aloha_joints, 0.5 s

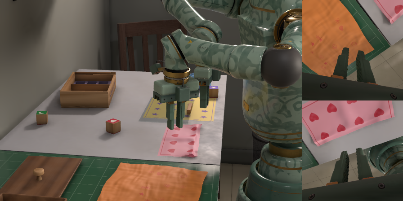R joints 115 -7 -106 107 123 -82 158, 316 88 132, 0 0 -100, -40 -92 0, 16. L joints 97 65 -89 119 122 -107 18, 438 291 150, 2 -1 -100, -94 -34 -1, 16. Torso joints 271. Base. Camera 633 1517 650, -10 -94 -33, -99 11 0
[1.700, 1.131, -1.548, 2.082, 2.129, -1.870, 0.318, 0.14, 2.005, -0.126, -1.849, 1.866, 2.146, -1.436, 2.751, 0.14, 0.271, 0.000, 0.000, 0.000]

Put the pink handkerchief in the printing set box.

[1.700, 1.133, -1.548, 2.084, 2.129, -1.870, 0.317, 0.14, 2.005, -0.128, -1.849, 1.865, 2.147, -1.436, 2.752, 0.14, 0.271, 0.039, -0.047, 0.125]
